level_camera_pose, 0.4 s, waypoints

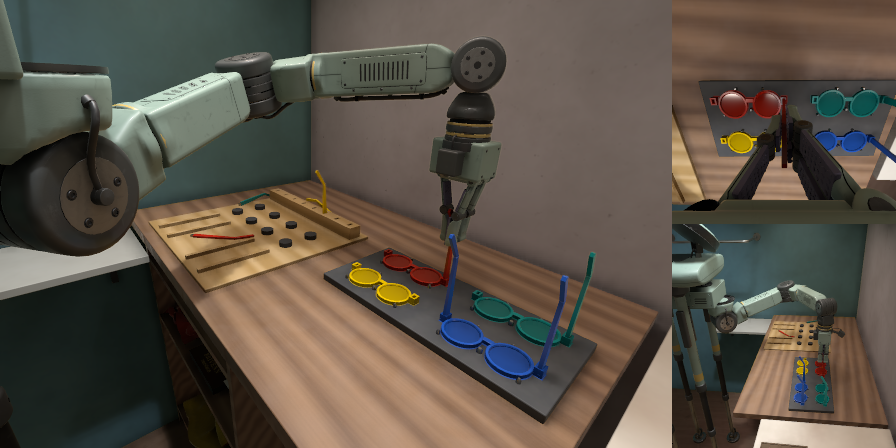R 195 219 524, 0 100 -1, 64 0 -77, 4. Base. Camera 1135, 1 37 93, 100 -3 0
R549555381500600499564500423004 B500500500

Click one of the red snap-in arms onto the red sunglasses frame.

R549554381500600499564500423000
